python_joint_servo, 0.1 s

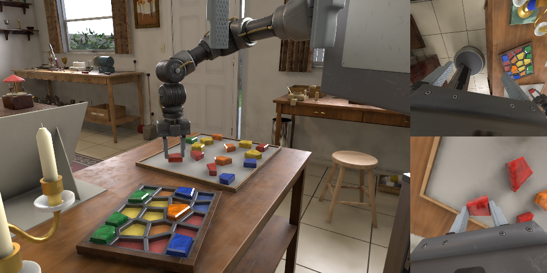R joints 76 67 -104 89 -64 -5 17, 440 -534 52, 0 0 -100, -100 -7 0, 46. L joints 147 19 -124 125 -49 37 -137, 401 148 418, 0 0 -100, 49 -87 0, 110. Torso joints 786. Base. Camera 506 419 406, -17 -94 -29, -98 18 0
right.servo_j([1.333, 1.165, -1.806, 1.548, -1.112, -0.080, 0.301])
right.gripper.move(0.046)
left.servo_j([2.569, 0.330, -2.159, 2.185, -0.858, 0.650, -2.389])
left.gripper.move(0.110)
torso.move(0.786)
base.move(0.000, 0.000, 0.000)

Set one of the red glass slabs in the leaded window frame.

right.servo_j([1.374, 1.180, -1.796, 1.592, -1.164, -0.079, 0.252])
right.gripper.move(0.037)
